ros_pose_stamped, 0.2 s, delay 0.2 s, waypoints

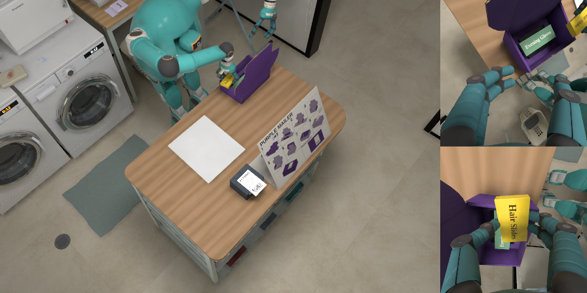R 415 -23 1008, -2 8 -100, -99 -12 1, 44, tips 0 -31 145, 12 30 146, -12 31 146. L 424 286 1073, 18 -43 -89, -61 -75 24, 68, tips 0 80 144, 12 -7 145, -12 -4 143. Base. Camera 1205 -1013 2575, -32 36 -87, 79 62 -4
right_pose: {position: {x: 0.4146, y: -0.0235, z: 1.0079}, orientation: {x: -0.746, y: 0.664, z: 0.033, w: 0.022}}
right_gripper: {position: 0.0441}
right_thumb: {thumb_x: 0.0000, thumb_y: -0.0307, thumb_z: 0.1452}
right_index: {index_x: 0.0115, index_y: 0.0305, index_z: 0.1465}
right_middle: {middle_x: -0.0115, middle_y: 0.0305, middle_z: 0.1463}
left_pose: {position: {x: 0.4237, y: 0.2856, z: 1.0730}, orientation: {x: 0.923, y: -0.301, z: 0.158, w: 0.180}}
left_gripper: {position: 0.0685}
left_thumb: {thumb_x: 0.0000, thumb_y: 0.0800, thumb_z: 0.1438}
left_index: {index_x: 0.0115, index_y: -0.0073, index_z: 0.1449}
left_middle: {middle_x: -0.0115, middle_y: -0.0039, middle_z: 0.1435}
base: {forward: 0.0000, left: 0.0000, turn_left: 0.000}

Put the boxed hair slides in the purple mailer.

right_pose: {position: {x: 0.4328, y: 0.0669, z: 0.9979}, orientation: {x: -0.723, y: 0.690, z: 0.032, w: 0.027}}
right_gripper: {position: 0.0291}
right_thumb: {thumb_x: 0.0000, thumb_y: -0.0142, thumb_z: 0.1403}
right_index: {index_x: 0.0115, index_y: 0.0169, index_z: 0.1435}
right_middle: {middle_x: -0.0115, middle_y: 0.0170, middle_z: 0.1434}
left_pose: {position: {x: 0.4241, y: 0.2845, z: 1.0736}, orientation: {x: 0.923, y: -0.301, z: 0.158, w: 0.180}}
left_gripper: {position: 0.0680}
left_thumb: {thumb_x: 0.0000, thumb_y: 0.0800, thumb_z: 0.1437}
left_index: {index_x: 0.0115, index_y: -0.0071, index_z: 0.1448}
left_middle: {middle_x: -0.0115, middle_y: -0.0041, middle_z: 0.1439}
base: {forward: 0.0000, left: 0.0000, turn_left: -0.001}
